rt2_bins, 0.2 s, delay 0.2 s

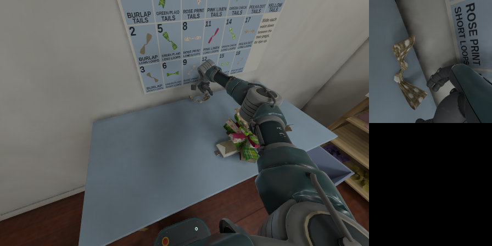R 746 -374 920, -8 -54 -84, 94 25 -25, 59, tips 15 10 124, 23 83 125, 7 83 125, -10 40 66, -21 39 60. Base. Head -17 49. Camera 129 -27 1407, 63 -19 -75, -30 -96 0

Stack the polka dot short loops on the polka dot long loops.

0 128 128 122 128 128 128 136 128 130 128 128 126 128 128 125 128 128 128 128 128 128 128 128 128 128 128 128
